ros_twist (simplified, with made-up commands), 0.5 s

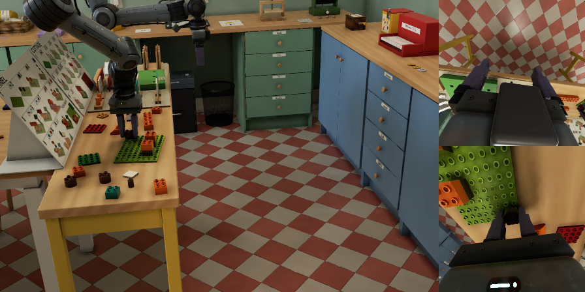R 236 -309 786, 0 0 -100, -99 11 0, 30. L 495 170 894, 0 0 -100, 0 -100 0, 94. Base. Camera 416 -1845 1389, 6 91 -40, 100 -9 -4

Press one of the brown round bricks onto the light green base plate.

right_twist: {linear: {x: 0.000, y: 0.000, z: -0.008}, angular: {x: 0.00, y: 0.00, z: 0.00}}
right_gripper: {position: 0.022}
left_twist: {linear: {x: 0.000, y: 0.000, z: 0.000}, angular: {x: 0.00, y: 0.00, z: 0.00}}
left_gripper: {position: 0.094}
cmd_vel: {linear: {x: 0.000, y: 0.000}, angular: {z: 0.000}}
